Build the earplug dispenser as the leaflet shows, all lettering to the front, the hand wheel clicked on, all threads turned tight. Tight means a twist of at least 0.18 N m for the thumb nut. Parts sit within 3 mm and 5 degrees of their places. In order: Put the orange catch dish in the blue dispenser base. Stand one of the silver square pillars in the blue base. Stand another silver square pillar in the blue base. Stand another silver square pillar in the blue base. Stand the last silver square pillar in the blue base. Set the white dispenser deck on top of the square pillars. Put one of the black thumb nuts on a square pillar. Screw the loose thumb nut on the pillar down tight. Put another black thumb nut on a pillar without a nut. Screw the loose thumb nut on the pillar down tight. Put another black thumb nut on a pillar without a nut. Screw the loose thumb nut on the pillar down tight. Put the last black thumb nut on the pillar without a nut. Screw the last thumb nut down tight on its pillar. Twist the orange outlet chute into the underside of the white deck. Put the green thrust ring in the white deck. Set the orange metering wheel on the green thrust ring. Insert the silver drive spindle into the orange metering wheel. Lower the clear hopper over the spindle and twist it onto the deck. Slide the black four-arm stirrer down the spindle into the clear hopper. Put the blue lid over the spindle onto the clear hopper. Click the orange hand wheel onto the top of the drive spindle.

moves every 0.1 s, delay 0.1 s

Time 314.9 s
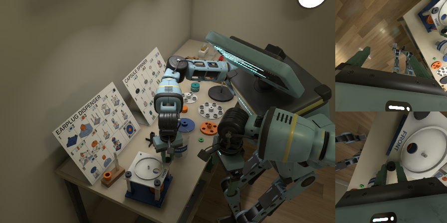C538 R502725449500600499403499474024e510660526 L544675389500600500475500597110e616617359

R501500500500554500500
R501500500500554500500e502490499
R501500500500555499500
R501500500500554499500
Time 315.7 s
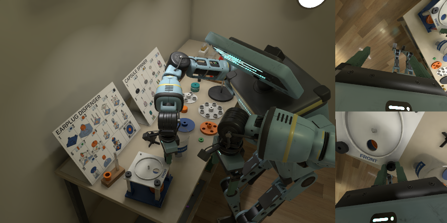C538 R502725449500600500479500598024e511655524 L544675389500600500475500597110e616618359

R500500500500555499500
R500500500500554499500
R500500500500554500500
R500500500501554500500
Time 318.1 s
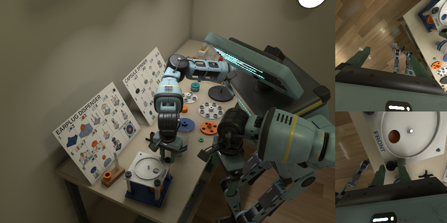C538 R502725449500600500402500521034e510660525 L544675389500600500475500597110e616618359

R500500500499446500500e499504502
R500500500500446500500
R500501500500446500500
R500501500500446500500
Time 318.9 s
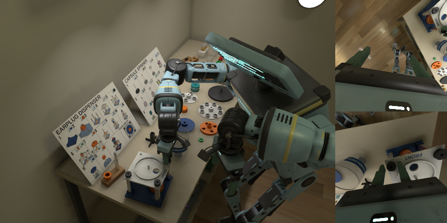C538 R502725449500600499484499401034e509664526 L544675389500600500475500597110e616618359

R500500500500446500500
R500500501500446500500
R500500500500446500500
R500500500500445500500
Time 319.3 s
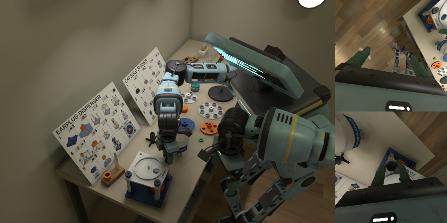C538 R502725449500600499560499420034e509667526 L544675389500600500475500597110e616618359

R500500500500449500500
R500500500499469500500
R500500500500489500500
R500500500500498500500
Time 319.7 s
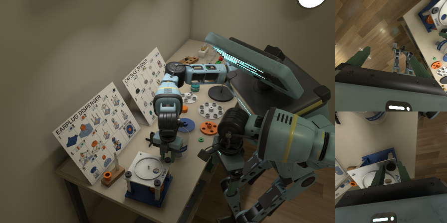C538 R502725449501600499594499467034e509668526 L544675389500600500475500597110e616618359

R500500500500500500479
hold
hold
hold
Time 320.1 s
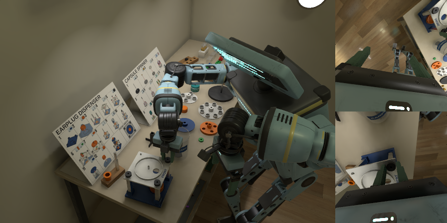C538 R502725449501600499594499467024e509668526 L544675389500600500475500597110e616618359

hold
hold
R500500500500522500500e501494499
R500500500500545500500
R500500500501554500500
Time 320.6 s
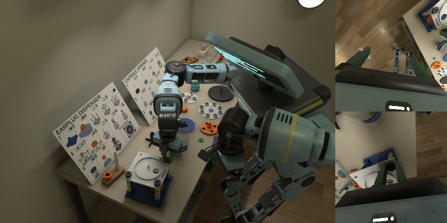C538 R502725449500600499579499439024e509666526 L544675389500600500475500597110e616617359

R500500500501554500500
R500500500500554500500
R500500500500554500500
R500500500501555500500e501493499
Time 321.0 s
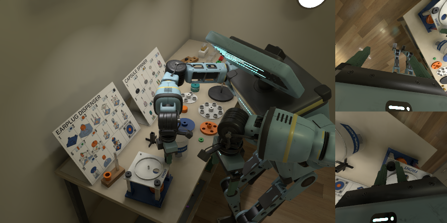C538 R502725449500600499510499401024e509666526 L544675389500600500475500597110e616617359

R500500500501555500500
R500500501501554500500
R500500501501554500500
R500500501501554500500e501494497
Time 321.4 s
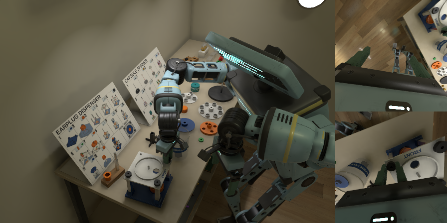C538 R502725449500600499435499424024e509663526 L544675388500600500475500597110e616618359

R500500501501554500500
R500500501501554500500
R500500501501554499500e502491497
R500500501501555499500
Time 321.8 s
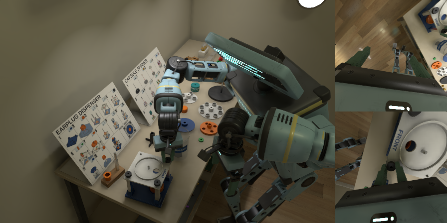C538 R502725449500600499401500485024e510661526 L544675388500600500475500597110e616618359

R501500501501555500500
R501500501501554500500
R501500501501554500500
R501500501501554500500
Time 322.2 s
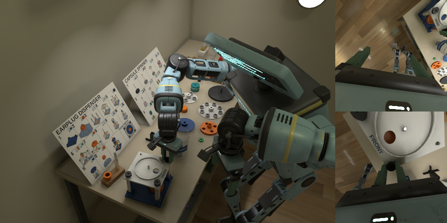C538 R502725449500600499428500569024e511657525 L544675388500600500475500597110e616618359

R501500501500555499500
R501500500500555499500e503490497
R501500500501553500500
R501500500501545500500
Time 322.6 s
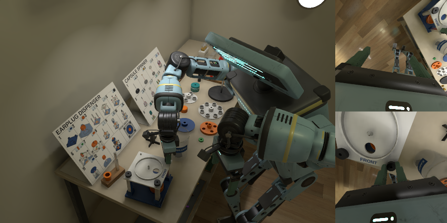C538 R502725449500600499490501600024e511655524 L544675389500600500475500597110e616618359

R501500500500538500500
R501500500500534499500
R501500500500534499500
R501500500501534500500
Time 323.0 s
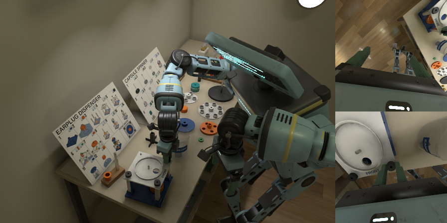C538 R502725449500600499550501586024e512651524 L544675389500600500475500597110e616618359

R500500500501532500500
R500500500500521500500
hold
hold
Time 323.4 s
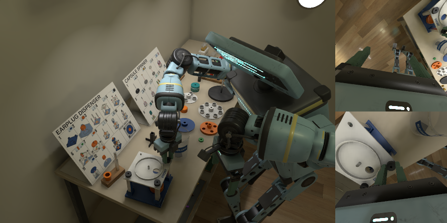C538 R502725449500600499573500568024e513650523 L544675389500600500475500597110e616618359

hold
R500500500500501500513
hold
hold
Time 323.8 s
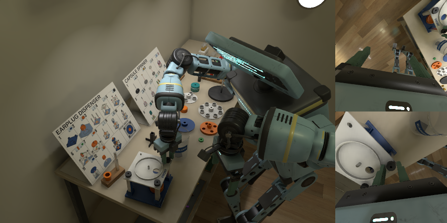C538 R502725449500600499574500567037e513650523 L544675389500600500475500597110e616618359

hold
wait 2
R500488500
R500478503500499500493
R500480516500493500500
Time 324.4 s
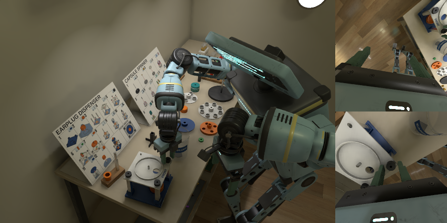C538 R502722449500600499574501567037e514648524 L544675388500600500475500597110e616618359

R500490531501487500500
R499498541501483500500e498494537
R499503545500481499500e499497542
R499505545500481499500
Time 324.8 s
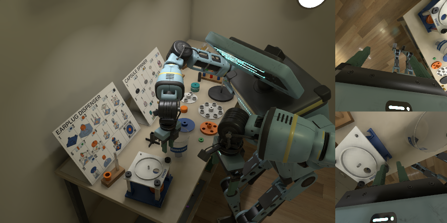C538 R502718461500600500562500579030e513645535 L544675389500600500475500597110e616618359

R499506545500481500500
R500506545500481500500
R500507545501481500500
R499507542501482500500
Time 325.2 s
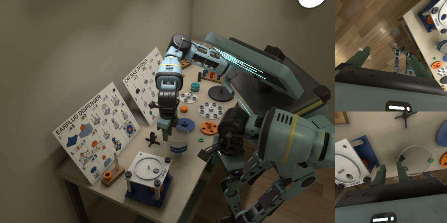C538 R501721483500600500534500594030e514647559 L544675389500600500475500597110e616618359

R499506538500483500500
R500504529500487499500
R500502520501492499500
R500501509501496500500
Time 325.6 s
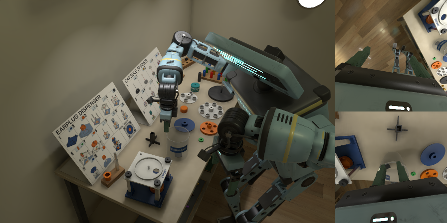C538 R500723497500600500512500599030e517651571 L544675389500600500475500597110e616618359

hold
R500500500
hold
hold
B498498500
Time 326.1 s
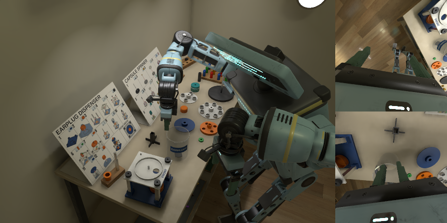C538 R500723499500600501510499600030e517651572 L544675389500600500475500597110e616618359

B495494500
B491489500
B487485500
B483481500
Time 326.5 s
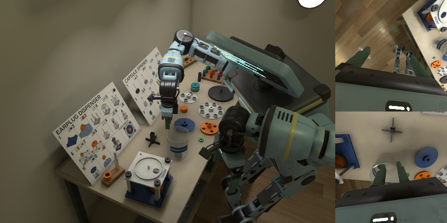C538 R503723503500600501510499600030e519651576 L546676393500600500475500597110e618618364

B480477499
B477473499
B475470500
B472468500
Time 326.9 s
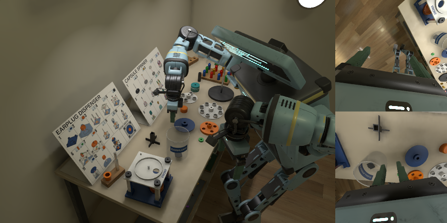C538 R508723515500600501510499600030e524651586 L551676405500600500475500597110e622618373

B470466499
B469464499
B468463500
B468462500
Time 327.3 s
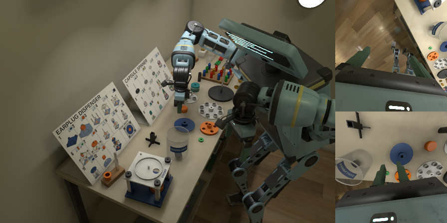C538 R518723535500600501510499600030e535651608 L561675425500600500476500597110e633618395

B468462499
B468462499
B468464499
B469465500
